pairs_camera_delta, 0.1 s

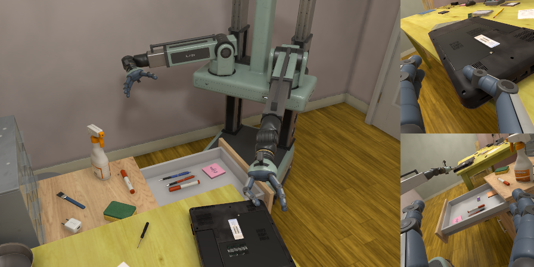R -272 -220 1598, 38 56 -74, -86 50 -6, 126, tips 0 -75 146, 12 74 147, -12 74 147. L 166 200 1013, -23 74 -63, -93 2 36, 59, tips 0 2 141, 12 -74 146, -12 -74 147. Camera 1000, 1 -84 -55

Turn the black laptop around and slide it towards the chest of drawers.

R: position x=+0 y=+1 z=-1 rotation rx=+0.1 ry=+0.1 rz=+0.0 | L: position x=+7 y=+3 z=+4 rotation rx=+0.8 ry=+0.1 rz=-0.2 grip=+31 thumb thumb_x=+0 thumb_y=+32 thumb_z=+8 index index_x=+0 index_y=+0 index_z=+0 middle middle_x=+0 middle_y=+0 middle_z=+0
